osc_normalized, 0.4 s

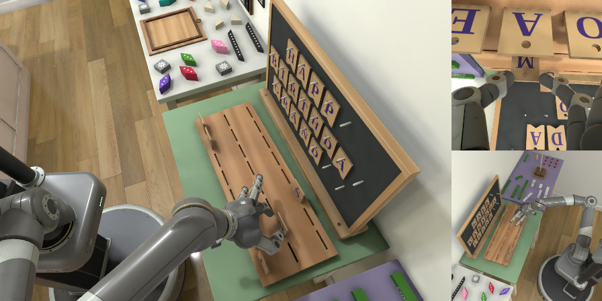R 689 -10 94, 61 24 -76, -36 93 0, 38, tips 0 -32 176, 30 121 160, 0 30 178, -30 122 159. Base. Camera 630 -249 851, -7 53 -85, 100 0 -8

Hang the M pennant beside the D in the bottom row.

[0.083, 0.038, -0.073, 0.000, 0.004, 0.013, 0.63, 0.000, 0.030, 0.000, 0.000, -0.008, 0.007, 0.000, -0.029, 0.000, 0.000, -0.008, 0.007, 0.000, 0.000, 0.000]
